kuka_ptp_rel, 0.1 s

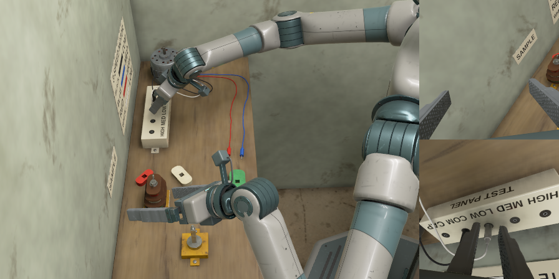R joints 70 6 -74 71 -143 81 -115, 809 16 74, 53 -3 -85, 7 100 1, 30. L joints -12 59 45 142 -120 80 0, 497 498 315, 87 1 -49, -22 -89 -40, 128. Torso joints 683. Base. Camera 31 1073 1257, 34 -60 -72, -89 -45 -5

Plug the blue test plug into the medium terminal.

R: PTP_REL {A1 -0.07, A2 0.29, A3 1.39, A4 1.11, A5 2.11, A6 2.13, A7 1.93}
